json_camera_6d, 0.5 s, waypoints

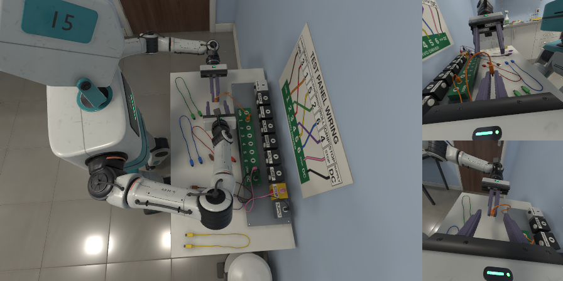R 24 -162 1024, -6 -63 77, 100 -6 3, 65. L 21 -198 1095, 6 99 -10, -100 6 -3, 11. Base. Camera 1069, 1 -36 -93
{"right": {"position": [0.024, -0.162, 1.024], "rotation": [-0.030, -0.774, -0.632, 0.998, -0.063, 0.029], "gripper": 0.065}, "left": {"position": [0.021, -0.198, 1.095], "rotation": [0.024, -0.102, -0.995, -0.998, 0.059, -0.030], "gripper": 0.011}, "base": [0.000, 0.000, 0.000]}

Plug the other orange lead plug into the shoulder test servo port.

{"right": {"position": [0.022, -0.193, 1.063], "rotation": [-0.027, -0.775, -0.632, 0.998, -0.061, 0.032], "gripper": 0.065}, "left": {"position": [0.021, -0.198, 1.095], "rotation": [0.023, -0.103, -0.994, -0.998, 0.059, -0.029], "gripper": 0.000}, "base": [0.000, 0.000, -0.001]}
